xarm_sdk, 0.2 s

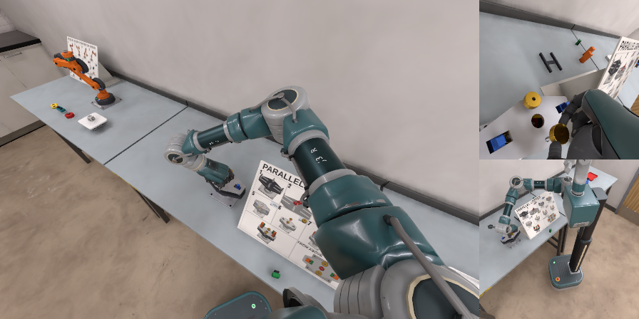R 506 -95 939, -1 1 -100, -37 -93 -1, 13, tips 18 27 107, 18 65 109, 6 46 63, -10 42 56, -22 42 51. Base. Camera 127 -30 1517, 60 -23 -76, -36 -93 0
arm.set_servo_cartesian([506.0, -95.0, 938.7, -179.4, 0.7, -21.8])
arm.set_gripper_position(114)
arm.move_thumb(18.0, 27.2, 107.0)
arm.move_index(18.2, 64.5, 108.5)
arm.move_middle(6.4, 45.6, 62.6)
arm.move_ring(-9.9, 42.0, 56.0)
arm.move_little(-21.8, 41.6, 50.8)
base.move(0.0, 0.0, 0.0)

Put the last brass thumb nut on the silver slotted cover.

arm.set_servo_cartesian([506.2, -95.4, 937.7, -179.3, 0.7, -21.7])
arm.set_gripper_position(0)
arm.move_thumb(18.3, 35.8, 103.3)
arm.move_index(19.7, 53.7, 103.6)
arm.move_middle(6.4, 45.6, 62.5)
arm.move_ring(-10.4, 41.5, 56.7)
arm.move_little(-21.4, 41.6, 50.6)
base.move(-0.1, 0.1, 0.0)
